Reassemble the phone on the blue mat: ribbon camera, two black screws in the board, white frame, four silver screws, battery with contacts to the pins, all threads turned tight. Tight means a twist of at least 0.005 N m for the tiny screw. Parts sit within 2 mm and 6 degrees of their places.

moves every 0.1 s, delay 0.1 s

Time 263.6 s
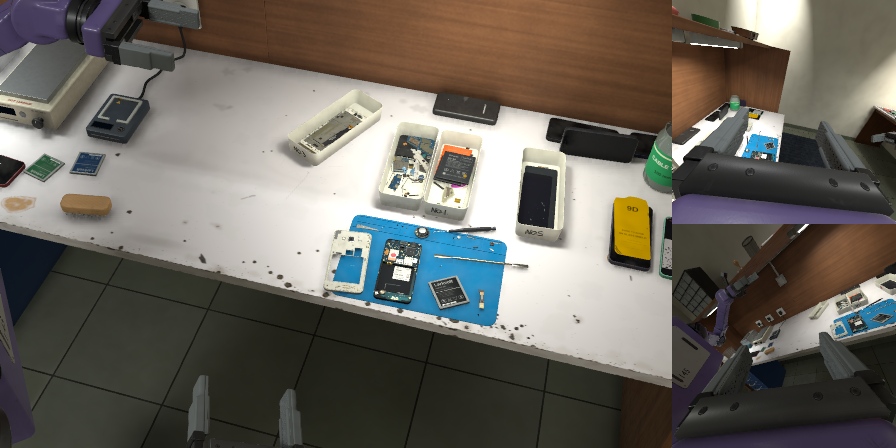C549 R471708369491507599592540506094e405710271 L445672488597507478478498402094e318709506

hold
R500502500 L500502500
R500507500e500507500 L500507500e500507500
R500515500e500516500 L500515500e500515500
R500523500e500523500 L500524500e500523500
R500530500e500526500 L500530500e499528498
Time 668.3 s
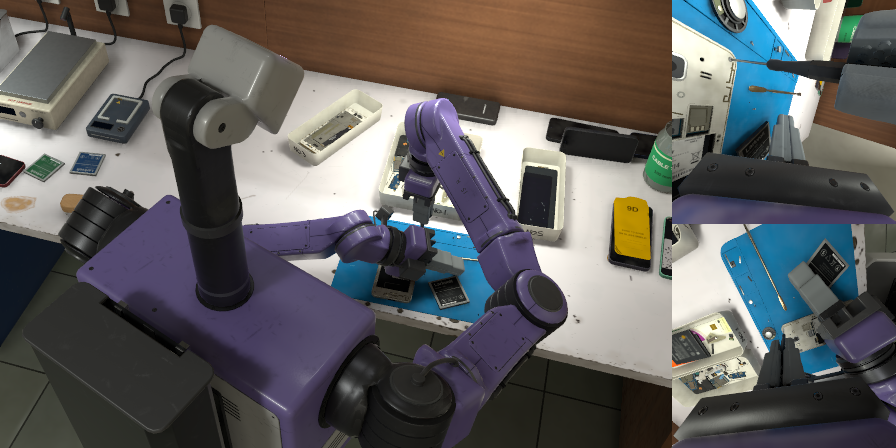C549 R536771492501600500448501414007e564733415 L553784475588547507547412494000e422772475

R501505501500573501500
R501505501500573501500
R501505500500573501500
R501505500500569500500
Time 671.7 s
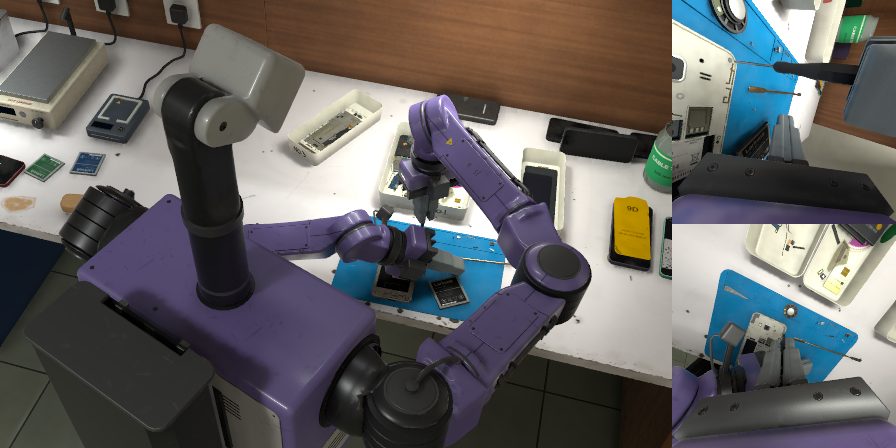C549 R537770492500600500588500547007e569716414 L553784475588547507547412495000e422772475

R501499501500429500500
R500499501500429500500
R500500501500428500500e499491501
R500501500500428500500
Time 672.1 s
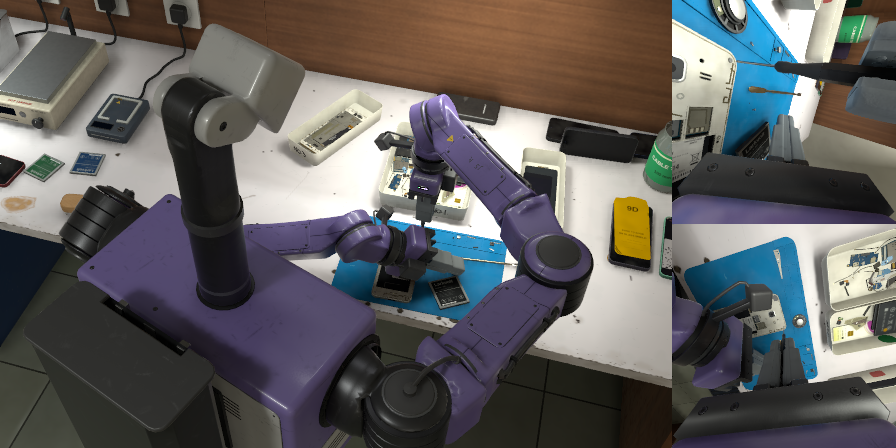C549 R537769492500600500521500598007e569711414 L553784475588547507547412495000e422772475

R500502501500432500500
R500503500500452500500
R499503500500480500500
R500503500500517500500
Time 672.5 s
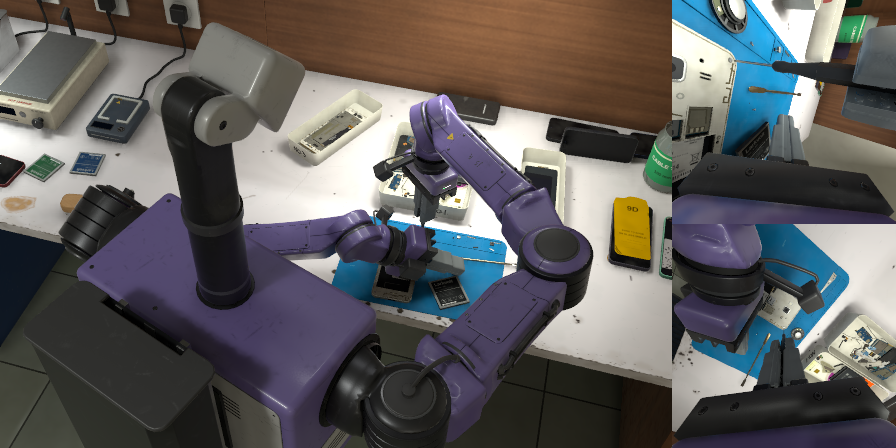C549 R537770492500600500445500583007e568709415 L553784475588547507547412495000e422772475

R500502500500547500500
R500501499500566500500e501512500
R500501499500572500500
R500501499500573500500
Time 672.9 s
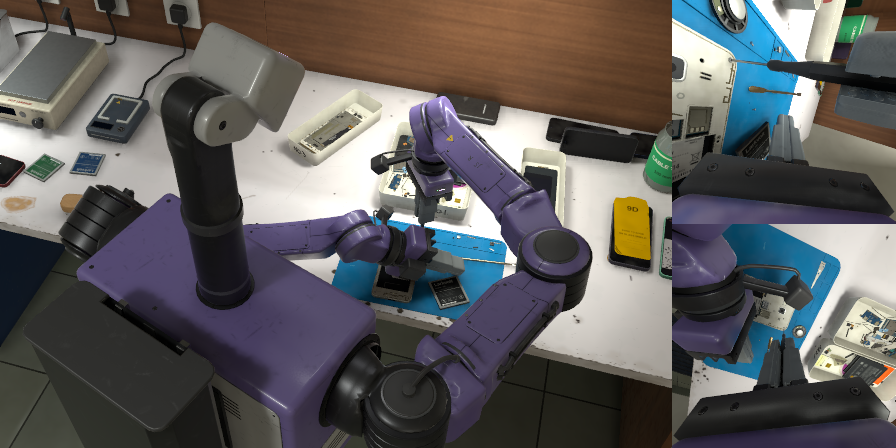C549 R537771492500600500481500598007e568710415 L553784475588547507547412495000e422772475

R500501499500573500500
R500501499500573500500e500516499
R499501499500573500500
R499501499500573500500
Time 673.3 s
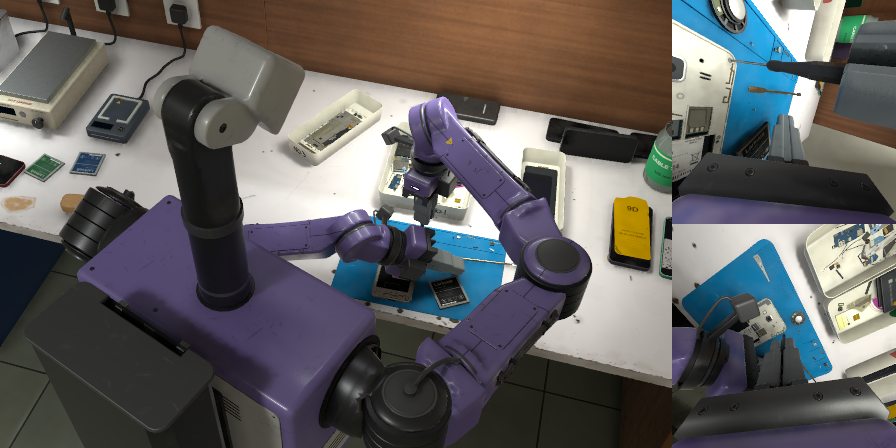C549 R537771492500600500564500577007e569715414 L553784475588547507547412495000e422772475

R499501500500573500500
R499501500500573500500
R499501500500573500500
R499501500500573500500
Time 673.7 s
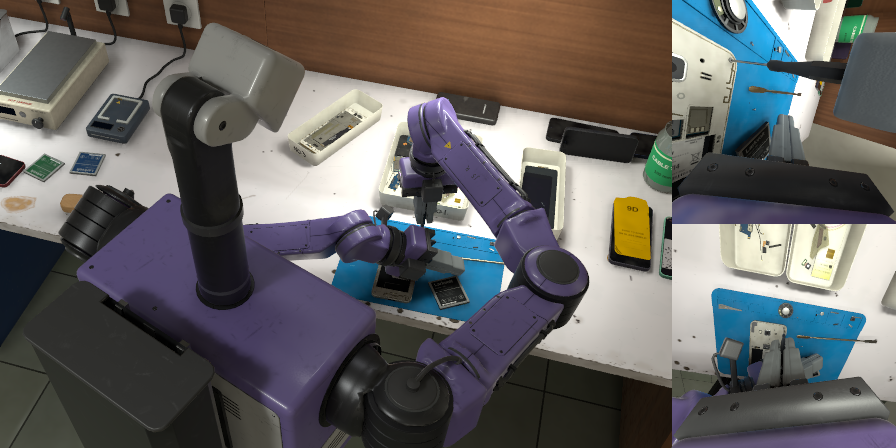C549 R536771492500600500600500499007e568720414 L553784475588547507547412495000e422772475

R499501500500573500500e496518500
R499502501500573501500
R499503501500573501500
R500503501500573501500
